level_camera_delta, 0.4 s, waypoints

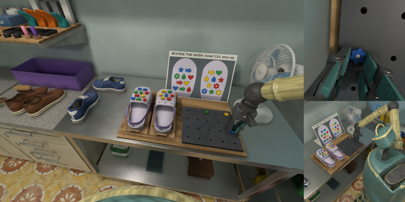R 416 567 421, -1 100 0, -94 -1 33, 23. Base. Camera 615, 0 67 74, 100 0 0

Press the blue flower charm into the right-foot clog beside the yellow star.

R500487500499500500492 B500500500
